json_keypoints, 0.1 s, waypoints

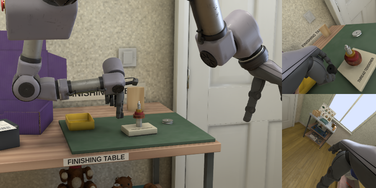R 487 -386 271, 0 0 -100, 100 0 0, 96, tips 15 -12 123, 26 105 124, 5 106 125, -16 106 122, -40 102 103. L 319 419 91, 1 2 -100, -26 -96 -2, 14, tips 15 -25 124, 22 -64 125, 5 -45 65, -12 -42 58, -28 -39 52. Base. Camera -78 -1260 524, 27 94 -20, 96 -28 0
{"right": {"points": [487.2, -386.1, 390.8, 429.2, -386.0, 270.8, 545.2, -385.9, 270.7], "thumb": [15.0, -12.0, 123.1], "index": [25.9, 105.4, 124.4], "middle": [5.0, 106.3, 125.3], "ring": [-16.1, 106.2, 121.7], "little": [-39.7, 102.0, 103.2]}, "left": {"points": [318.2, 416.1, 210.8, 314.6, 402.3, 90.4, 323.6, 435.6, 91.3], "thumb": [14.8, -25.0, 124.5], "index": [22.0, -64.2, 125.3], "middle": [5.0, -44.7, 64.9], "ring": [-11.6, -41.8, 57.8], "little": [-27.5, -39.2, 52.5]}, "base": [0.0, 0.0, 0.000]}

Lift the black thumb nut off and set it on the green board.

{"right": {"points": [486.7, -386.0, 391.7, 428.7, -386.1, 271.7, 544.7, -386.0, 271.7]}, "left": {"points": [288.4, 424.4, 160.8, 286.2, 418.2, 40.6, 294.4, 436.5, 41.2], "thumb": [17.0, -39.0, 121.4], "index": [21.0, -51.0, 121.2], "middle": [5.0, -44.8, 62.9], "ring": [-11.6, -42.8, 55.8], "little": [-27.8, -39.7, 52.3]}, "base": [-0.1, 0.4, 0.000]}
